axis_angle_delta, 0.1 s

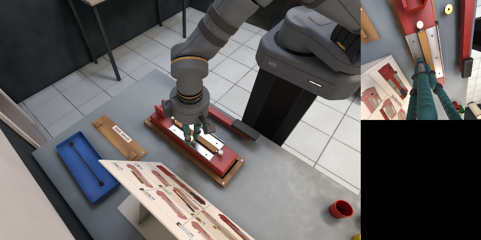R 451 -102 86, -1 1 -100, -90 -43 0, 20. Base. Camera 724 129 665, -42 -42 -80, -68 74 -3

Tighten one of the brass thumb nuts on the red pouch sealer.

position: 0.1 -0.1 0.0; rotation: -0.01 0.01 -1.00 30.0; gripper: 1.2
base: 0.0 0.0 0.0
